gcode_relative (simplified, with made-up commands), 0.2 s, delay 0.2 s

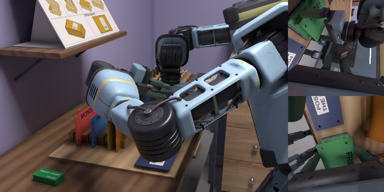R 335 39 936, 0 0 -100, 100 0 0, 104. L 331 130 1054, -70 -63 -32, -33 -12 94, 22. Base. Camera 73 1080 1357, 31 -90 -31, -95 -32 0

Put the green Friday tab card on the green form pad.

T1 G91 G1 X-0.1 Y0.9 Z-2.9 A0.0 B0.0 C0.0 S94.4
